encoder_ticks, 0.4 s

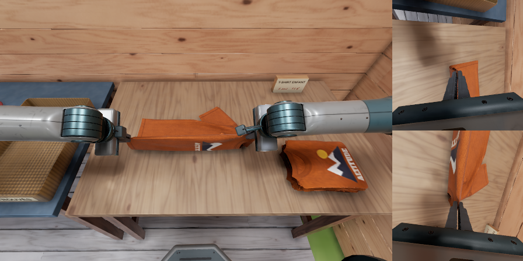R joints 76 49 -94 138 -136 87 1, 531 -206 913, 50 1 -87, 87 0 50, 4. L joints 82 54 -101 139 43 -82 1, 526 240 913, 50 0 -87, 87 0 50, 4. Torso joints 720. Base. Camera 131 -1 1440, 63 -1 -78, -2 -100 0
2918,2609,984,3623,496,3042,2057,4,2981,2667,903,3635,2542,1114,2059,4,720,0,0,2048

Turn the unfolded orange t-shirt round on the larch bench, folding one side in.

2904,2612,977,3639,482,3049,2070,0,2975,2670,891,3650,2537,1109,2072,6,721,0,0,2048
